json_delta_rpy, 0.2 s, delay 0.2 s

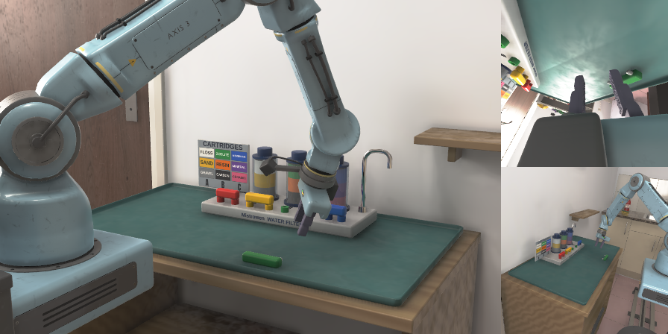R 523 -192 77, 11 39 -91, -78 -54 -32, 34. Base. Camera -559 -722 445, 84 50 -22, 51 -86 0

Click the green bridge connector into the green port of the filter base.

{"arm": {"position": {"x": -26.6, "y": -2.9, "z": -8.0}, "rotation": {"roll": 9.1, "pitch": 10.5, "yaw": -8.4}}}
